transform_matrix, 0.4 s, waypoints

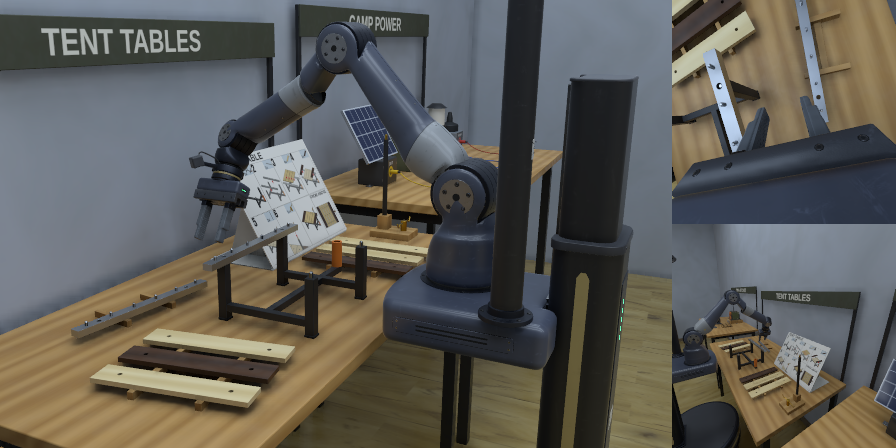R 595 87 150, 0 51 -86, 100 -4 -2, 44. Base. Camera -316 1261 563, 44 -86 -26, -89 -46 0
matrix: 0.044 0.999 0.004 0.595 0.861 -0.040 0.507 0.087 0.506 -0.019 -0.862 0.150; gripper: 0.044
base: 0.000 0.000 0.000

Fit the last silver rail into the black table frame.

matrix: 0.111 0.993 0.037 0.664 0.856 -0.114 0.504 0.182 0.505 -0.024 -0.863 0.079
